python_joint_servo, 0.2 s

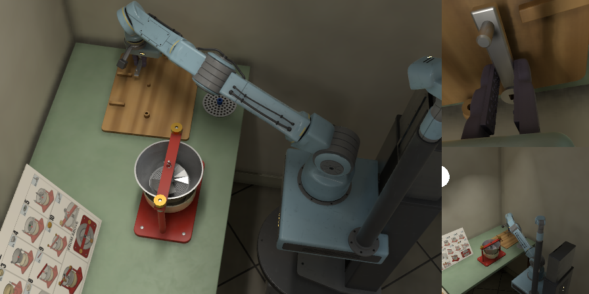R joints 11 65 -43 43 9 97 24, 696 -286 45, 0 0 -100, 100 -4 0, 15. Torso joints 401. Base. Camera 324 932 1473, 4 -55 -84, -99 -13 4
arm.servo_j([0.193, 1.141, -0.751, 0.752, 0.159, 1.699, 0.412])
arm.gripper.move(0.015)
torso.move(0.401)
base.move(0.000, 0.000, 0.000)

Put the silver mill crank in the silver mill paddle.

arm.servo_j([0.196, 1.134, -0.752, 0.742, 0.147, 1.720, 0.407])
arm.gripper.move(0.000)
